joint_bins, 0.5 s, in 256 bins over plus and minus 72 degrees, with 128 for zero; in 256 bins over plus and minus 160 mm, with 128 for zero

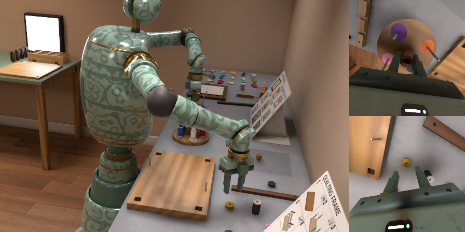R joints 60 92 -76 99 110 -79 -73, 349 -550 83, -1 0 -100, 97 23 -1, 44. L joints 103 17 -101 118 119 -95 119, 352 22 177, 1 0 -100, -17 -99 0, 31. Torso joints 332. Base. Camera -117 -1552 778, 22 90 -38, 98 -21 6

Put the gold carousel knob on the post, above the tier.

128 128 128 128 128 128 128 103 126 128 127 128 125 129 128 47 128 128 128 128
